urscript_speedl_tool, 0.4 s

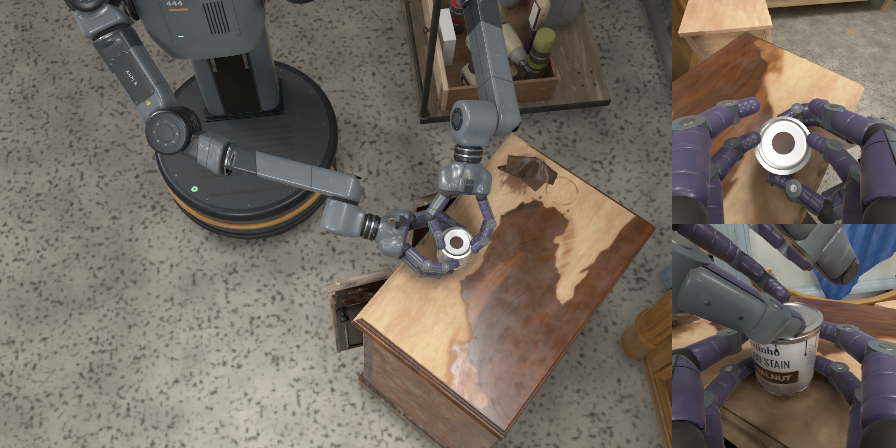R 203 1609 639, 96 17 -22, -22 0 -97, 65, tips 22 -42 175, 22 43 175, -22 42 175, -22 -43 175. L 207 1536 628, -9 62 -78, -99 0 12, 53, tips 22 36 176, 22 -36 176, -22 -37 176, -22 37 176. Camera 2366, -3 92 40, 100 4 0

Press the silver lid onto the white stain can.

speedl(in_tool([0.000, 0.000, 0.000, 0.00, 0.00, 0.00]), a=5) # right
rq_move(170) # right
set_thumb([0.000, 0.000, 0.000]) # right
set_index([0.000, 0.000, 0.000]) # right
set_middle([0.000, 0.000, 0.000]) # right
set_ring([0.000, 0.000, 0.000]) # right
speedl(in_tool([0.021, 0.001, -0.022, 0.00, 0.00, 0.00]), a=5) # left
rq_move(166) # left
set_thumb([0.000, 0.000, 0.000]) # left
set_index([0.000, 0.000, 0.000]) # left
set_middle([0.000, 0.002, 0.000]) # left
set_ring([0.000, -0.003, -0.001]) # left
